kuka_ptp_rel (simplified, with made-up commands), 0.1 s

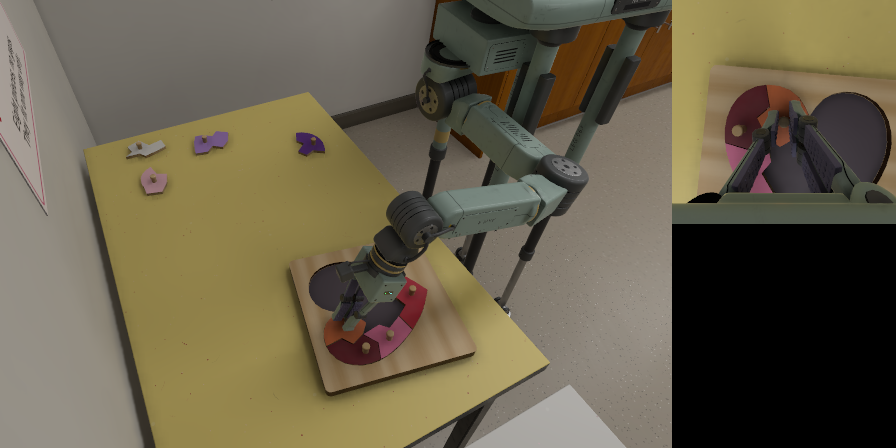R joints -101 88 77 98 89 78 3, 645 415 49, 42 1 -91, 0 -100 -1, 13. Torso joints 560. Base. Camera 846 837 794, -26 -64 -73, -93 36 2

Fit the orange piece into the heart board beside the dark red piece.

GRIP(23.8)
